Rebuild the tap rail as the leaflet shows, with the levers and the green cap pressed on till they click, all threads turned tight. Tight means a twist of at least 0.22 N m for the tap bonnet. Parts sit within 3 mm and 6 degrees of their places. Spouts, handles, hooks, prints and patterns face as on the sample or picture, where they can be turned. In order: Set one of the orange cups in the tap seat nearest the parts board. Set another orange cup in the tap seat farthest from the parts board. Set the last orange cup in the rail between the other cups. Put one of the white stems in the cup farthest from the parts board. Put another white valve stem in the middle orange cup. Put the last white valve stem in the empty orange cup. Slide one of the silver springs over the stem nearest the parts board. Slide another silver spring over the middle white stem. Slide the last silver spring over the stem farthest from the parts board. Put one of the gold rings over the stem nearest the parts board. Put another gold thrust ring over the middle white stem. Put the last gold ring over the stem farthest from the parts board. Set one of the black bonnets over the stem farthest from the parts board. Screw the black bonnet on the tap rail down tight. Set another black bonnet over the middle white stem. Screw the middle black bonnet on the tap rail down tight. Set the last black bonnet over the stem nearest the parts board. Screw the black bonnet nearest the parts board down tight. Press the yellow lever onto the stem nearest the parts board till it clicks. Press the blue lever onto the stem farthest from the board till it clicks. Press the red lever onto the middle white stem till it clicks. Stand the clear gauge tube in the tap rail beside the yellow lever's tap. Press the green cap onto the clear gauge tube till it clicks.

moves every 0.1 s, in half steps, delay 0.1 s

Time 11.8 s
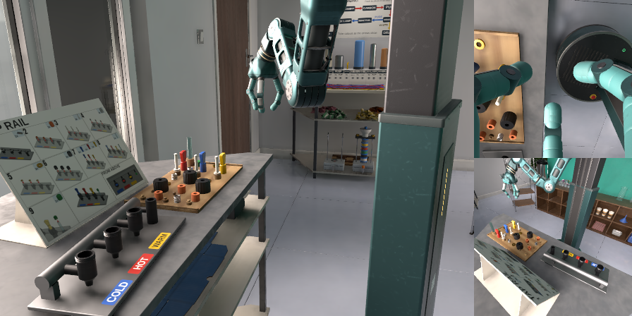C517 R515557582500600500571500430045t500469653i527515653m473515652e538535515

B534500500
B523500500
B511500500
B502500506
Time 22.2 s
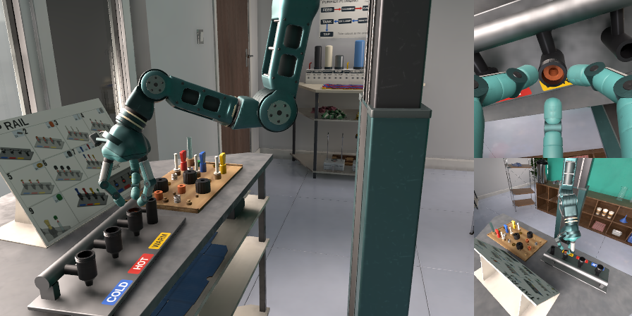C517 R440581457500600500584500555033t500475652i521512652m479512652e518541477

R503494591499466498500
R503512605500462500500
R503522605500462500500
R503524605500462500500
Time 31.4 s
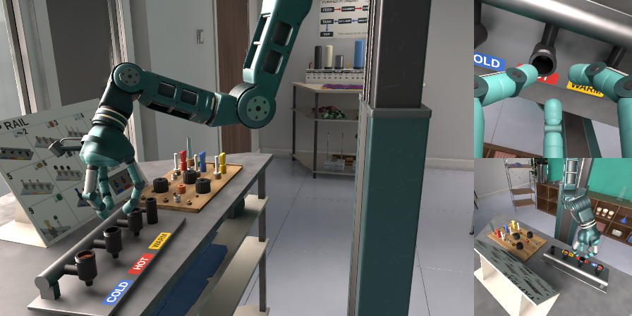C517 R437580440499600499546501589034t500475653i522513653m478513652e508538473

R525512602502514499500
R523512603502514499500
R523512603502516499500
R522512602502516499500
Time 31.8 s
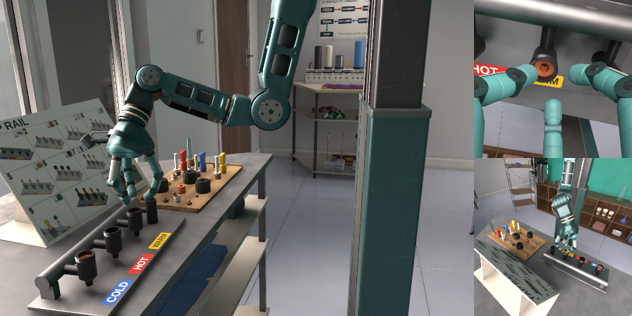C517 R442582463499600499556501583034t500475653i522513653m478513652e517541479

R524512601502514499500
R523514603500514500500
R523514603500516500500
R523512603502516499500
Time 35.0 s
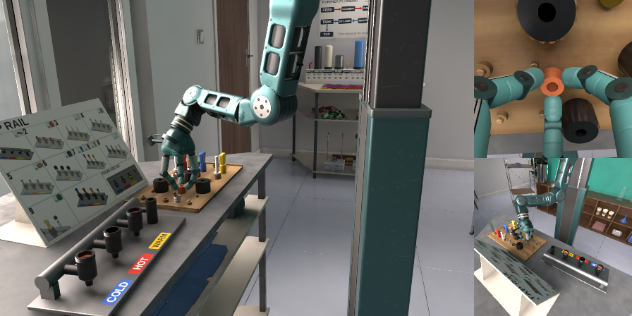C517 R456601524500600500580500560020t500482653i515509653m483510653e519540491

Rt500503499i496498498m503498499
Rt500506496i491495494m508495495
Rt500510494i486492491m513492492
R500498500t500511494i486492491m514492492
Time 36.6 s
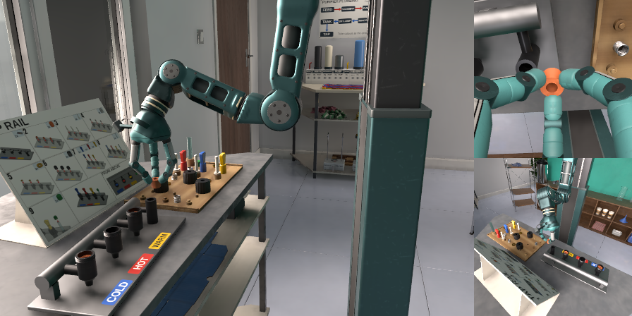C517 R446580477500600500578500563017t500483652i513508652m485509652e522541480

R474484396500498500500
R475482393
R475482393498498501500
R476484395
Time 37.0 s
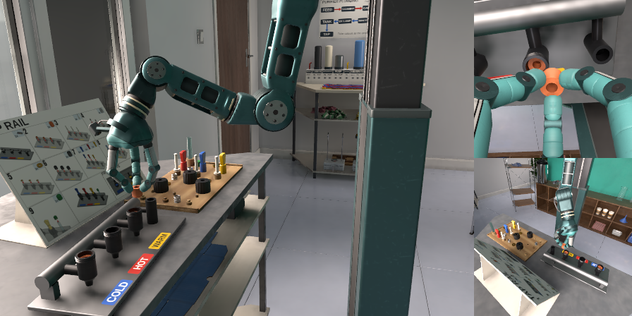C517 R440576454500600501577499564017t500483652i513508652m485509652e515540476

R475484398498498501500
R475486402
R484502427m512492493
R491518457
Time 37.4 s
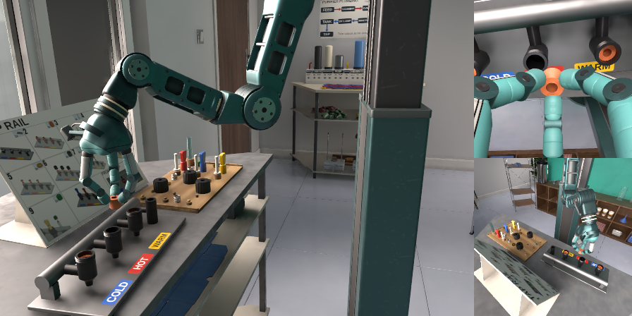C517 R435574434500600500577500564017t500483652i513508652m485509652e507538469

R496516484
hold
hold
hold
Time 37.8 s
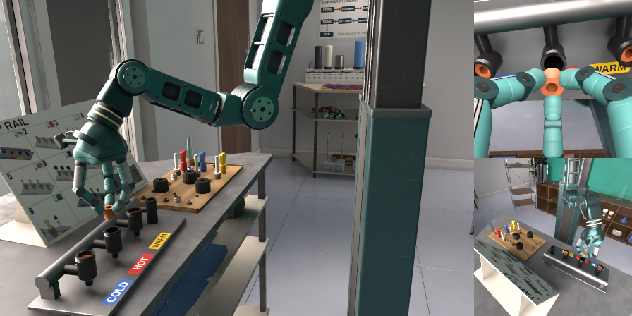C517 R435576431500600500577500564017t500483652i513508652m485509652e506537468

R500500500
R500506500498498501500i488492493m512492494
R501516502496500500500i488492493m512492494
R502524504i488492493m512492494
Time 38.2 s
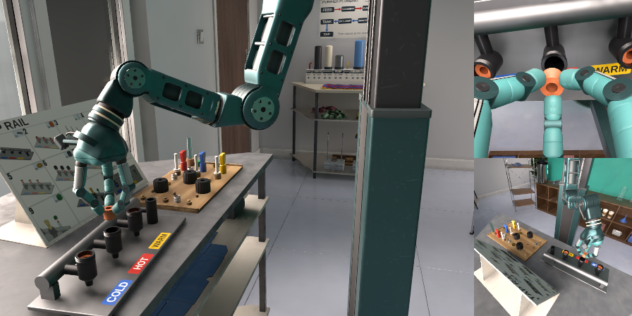C517 R435578431500600498576501565017t500483652i513508652m485509652e507538469

R502528504i488492493m512492493
R501524502i488492493m512492493
R500518500i488492493m512492493
R499516498i488492493m511492493
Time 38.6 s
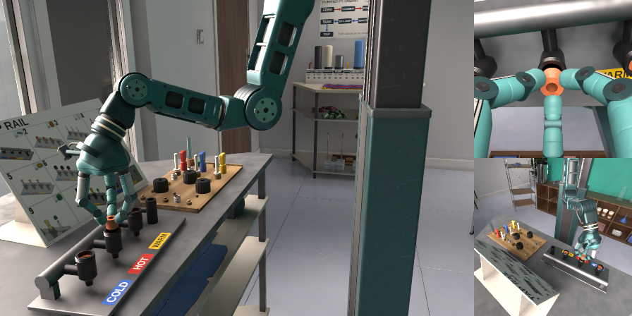C517 R435583432500600498577501564017t500483652i513508652m485509652e508538469

R499514498i488492493m511492493
R500510500i488492493m511492494
Ri488491493m511492494
Ri488491493m511492494
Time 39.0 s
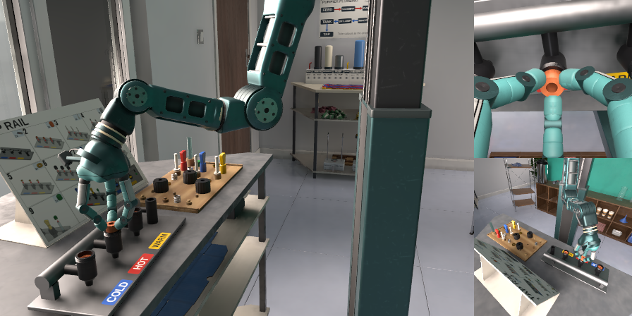C517 R435585432500600498577501564017t500483652i513508652m485509651e509538470

Ri488491493m511491494
Rt500511495i488491493m511491494
Rt500506498i494496497m506496497
Rt500499500i499500500m501500500
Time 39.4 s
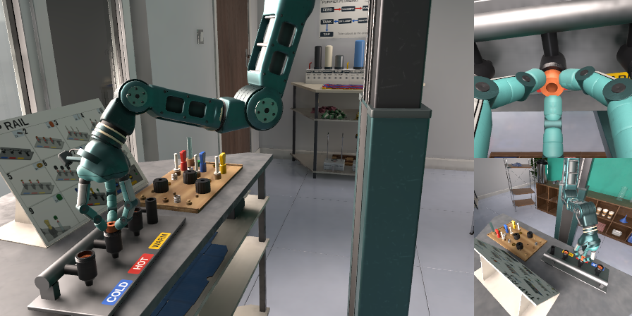C517 R435585432500600498577501564017t500483652i514508652m485509652e509538470

Ri501500500m499500500
Rt500498500i501501500m499501500
Rt500498499i502501499m498501499
Rt500498500i502501500m498501500
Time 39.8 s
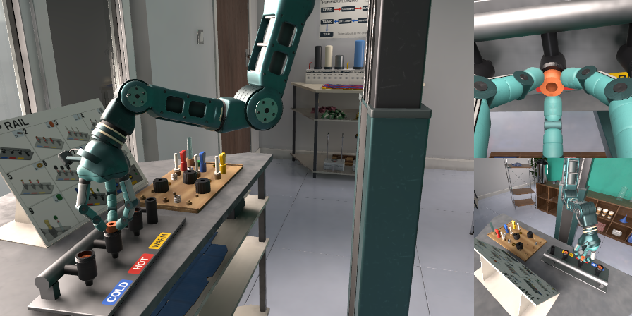C517 R435585432500600498577501564022t500481652i515509652m483510652e509538470

Rt500497500i503502500m497502500
Rt500497500i504503500
Rt500497500
hold
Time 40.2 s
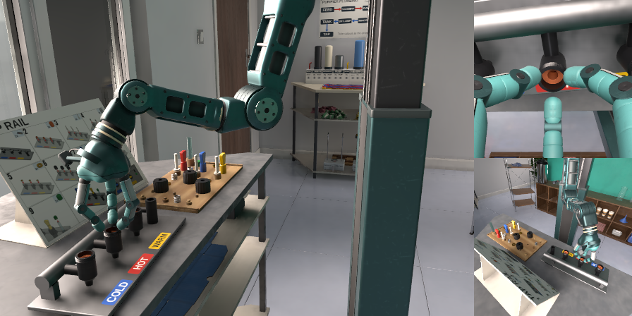C517 R435585432500600498577501564029t500477652i519511652m480512652e509538470

R500490504500498500500
R500472509
R503468532500498500500t500504500i497498500m503498500
R507480569500496500500
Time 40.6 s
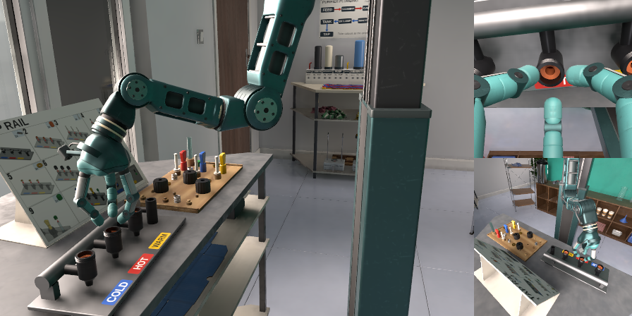C517 R435581435500600498576502565029t500477652i520511652m480511652e509538471

R510494596500496500500t500501500i499500500m501500500
R510500605500496500500t500503499i496498499m504498499
R510502605502496499500t500501500i499500500m501500500
R509502604502494499500t500503499i497498499m503498499
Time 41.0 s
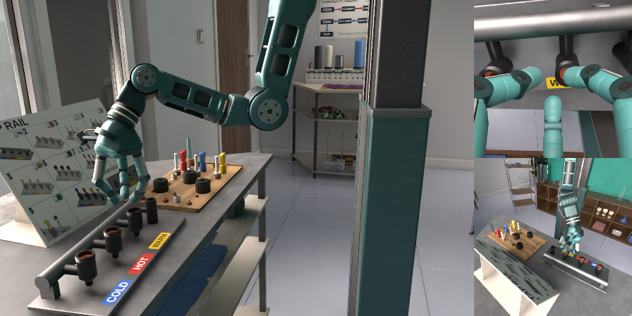C517 R438580457500600498574502568022t500481652i516509652m483510652e514540477

R508502605t500506498i493496497m507496497
R509502606502496499500t500500501i500500501m500500501
R510502605502494499500t500502499i497499499m502499499
R509502604502494499500t500496501i504502502m496502502
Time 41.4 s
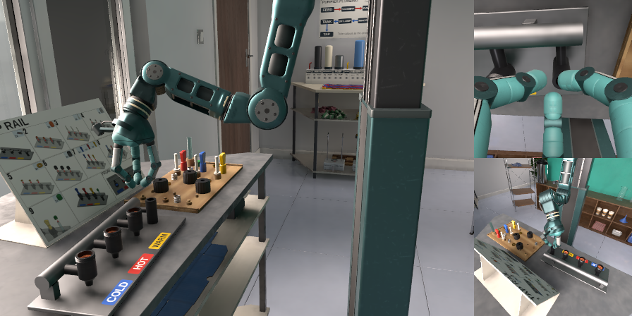C517 R440580480500600498571502571016t500483652i514508651m486508651e515540482

R509502604502496499500t500498501
R509502604502496499500
R509502604502496499500t500499501
R509502606502496499500
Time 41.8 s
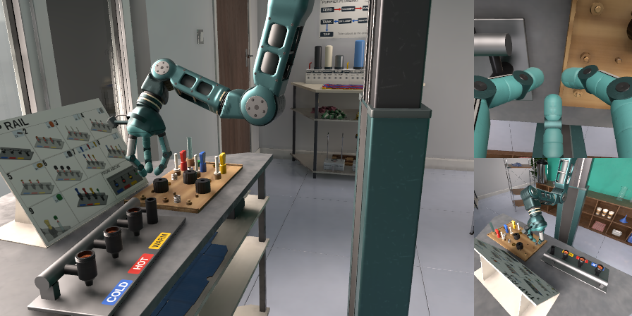C517 R442581503500600498568501573021t500481653i516509652m484509652e512539489

R510502605502494499500
R509502604
R509502604502496499500
R509500604503494501500
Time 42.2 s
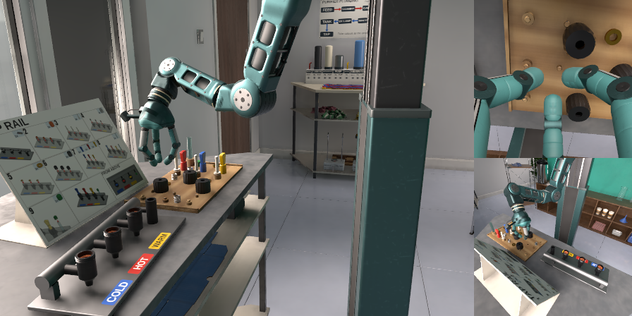C517 R444581526500600499566501575022t500481653i516509652m484510652e506536500

R509500606
R510502605502496499500
R509502604502494499500
R509502602
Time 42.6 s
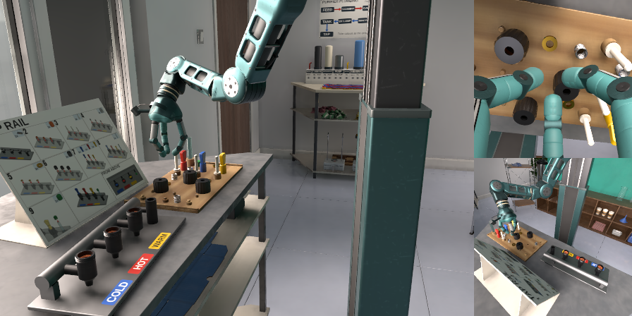C517 R446582549500600499563501578022t500481653i516509652m484510652e501528514

R508500588502496499500
R508500566
R504500538
hold
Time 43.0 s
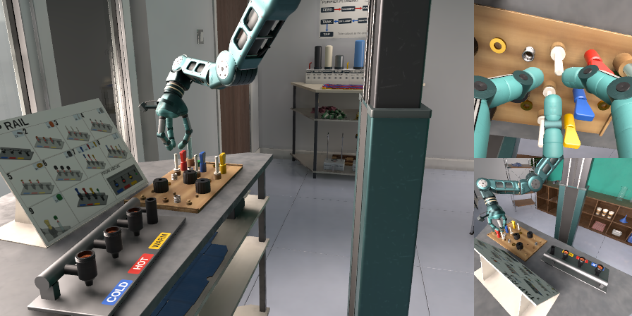C517 R448582564500600500561500579022t500481653i516509652m484510652e498520525

hold
R499500498
R500500500
R500506500
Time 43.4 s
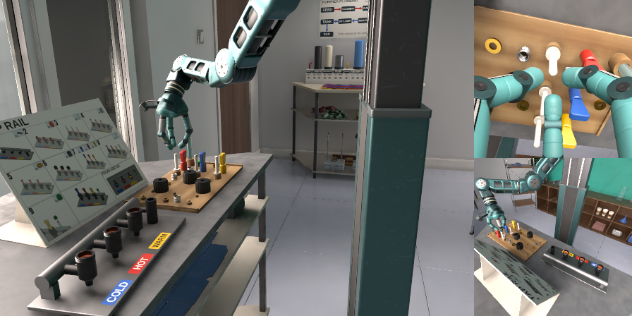C517 R448582564500600500561500579022t500481653i516509652m484510652e497520525

R500520500
R500534500
R500542500
R500540500
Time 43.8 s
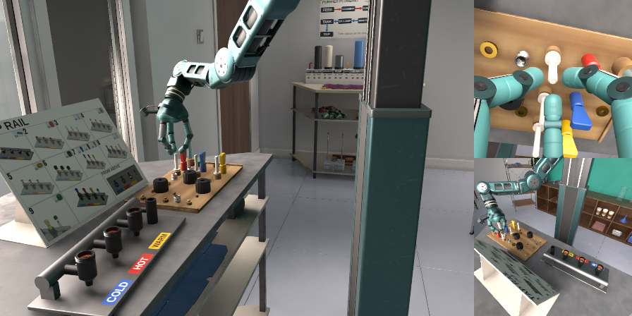C517 R448589564500600500561500579022t500481653i516509652m484510652e497519526

R500530500
R500518500
hold
hold
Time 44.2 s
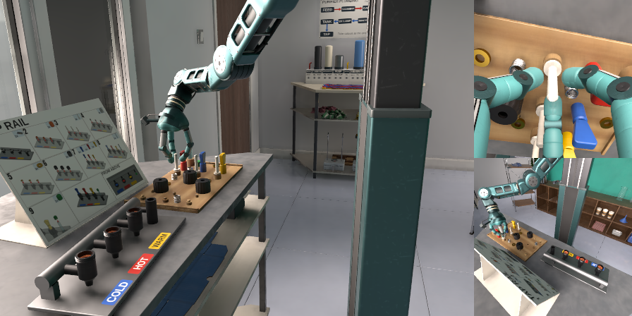C517 R448593565500600500561500579022t500481653i516509652m484510652e496518527

Rt500503500i498499500m502499500
Rt500505500i496498500m503498500
Rt500505500
Rt500505500i496498500m504498500
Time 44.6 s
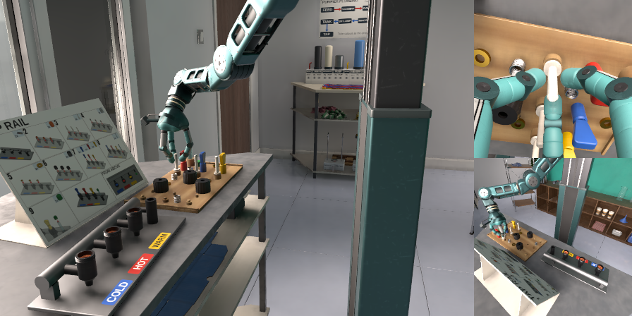C517 R448593565500600500561500579015t500485653i514508652m486508652e496518527

Rt500505500i496498500m504498500
Rt500505500i496498500m504498500
Rt500505500i496498500m504498500
Rt500501499i499499499m501500499
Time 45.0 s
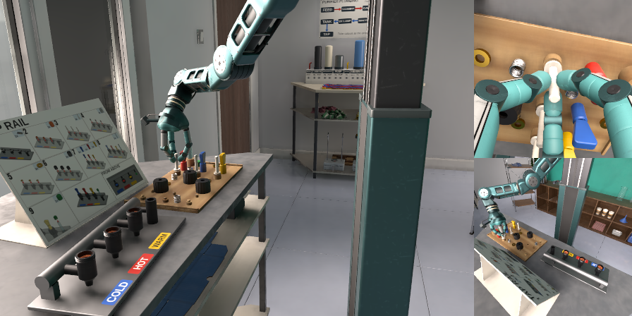C517 R448593565500600500561500579008t500489653i511506653m489507653e496518527

Rt500506497i493496496m507496496
Rt500510494i487493492m513493492
R500498500t500513493i484491490m516491490
R500478500i484491490
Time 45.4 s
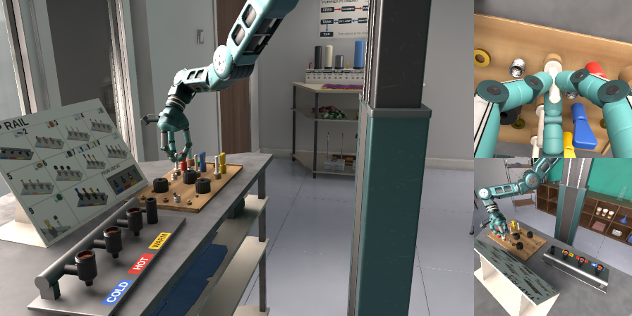C517 R448593565500600500561500579005t500491652i509505652m490506652e496518527

R498456496
R497434481
R496422462
R494438433
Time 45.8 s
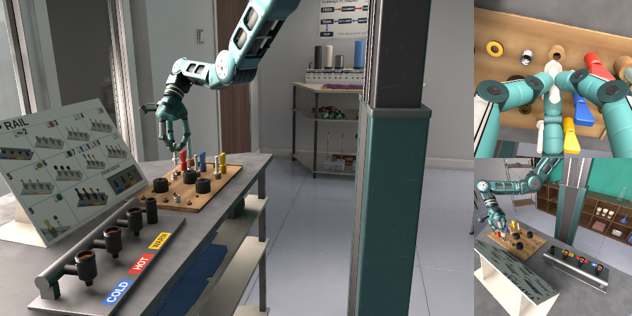C517 R447580561500600500561500579005t500491652i509505652m490506652e498523522

R490464408
R489482397
R487490394498502501500
R488496396
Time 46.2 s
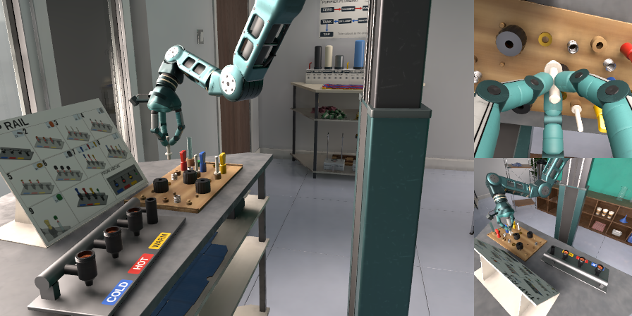C517 R445574539500600500562500579005t500491652i509505652m490506652e502531508

R488496396
R488494396499502498500
R488494396
R490494395
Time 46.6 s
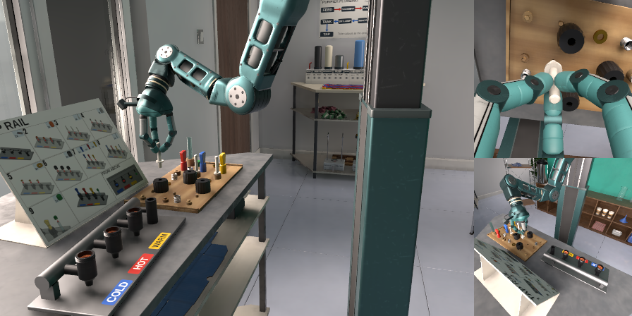C517 R442573516501600501563499578005t500491652i509505652m490506652e505536496

R488494396
R488494396498502501500
R489494397
R489494397
